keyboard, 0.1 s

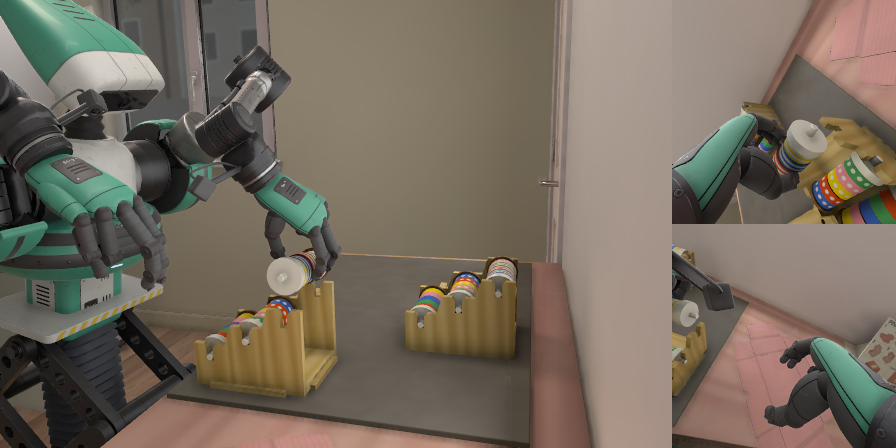R -236 171 616, 8 98 15, 88 0 -47, 65, tips 15 7 124, 23 87 125, 6 87 125, -10 40 66, -22 39 59. L -60 230 827, -2 91 42, -93 -17 32, 38, tips 15 -20 124, 23 -73 125, 6 -73 125, -10 -43 55, -22 -42 50. Base. Camera 1260, -1 20 98, 100 4 0

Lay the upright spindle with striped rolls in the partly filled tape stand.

R> x1 L> f2 i1 l1 x15
